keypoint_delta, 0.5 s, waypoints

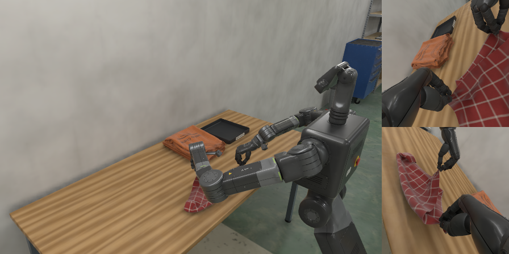R 289 882 1380, -6 100 1, -99 -6 13, 0, tips 14 41 124, 21 50 126, 4 48 125, -13 47 121, -28 49 109. L 67 880 1314, 0 100 5, -10 5 -99, 0, tips 15 -37 125, 21 -50 126, 5 -48 125, -13 -47 121, -28 -49 110. Base. Camera 992, 1 43 90, 100 -2 0

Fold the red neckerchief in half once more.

R515444534488499504490497512t507539478i497477488m501488493r500500500l500500500 L507442466498501511486499511t506461478i497524488m500510494l500500500 B500500500
